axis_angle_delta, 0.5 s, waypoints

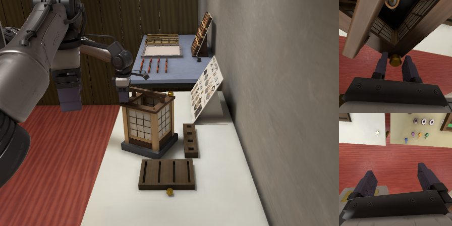R 319 -227 590, 0 0 -100, 9 -100 0, 94. L 419 460 273, -2 0 -100, -13 -99 0, 35. Base. Camera 435 -863 854, 12 88 -45, 99 -15 -2

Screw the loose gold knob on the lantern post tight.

left position: 0.0 0.0 -0.1; rotation: 0.00 0.00 1.00 60.8
